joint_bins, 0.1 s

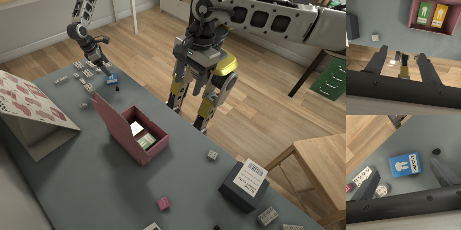R joints 88 56 -118 91 108 -72 -128, 377 -298 85, -34 16 -93, 41 91 0, 99. L joints 123 58 -107 125 103 -87 65, 368 214 327, 14 0 -99, 0 -100 0, 60. Torso joints 464. Base. Camera 687 468 699, -45 -42 -79, -73 68 5

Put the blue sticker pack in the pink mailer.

122 125 128 123 127 132 126 222 128 128 128 128 128 128 128 139 128 128 128 128
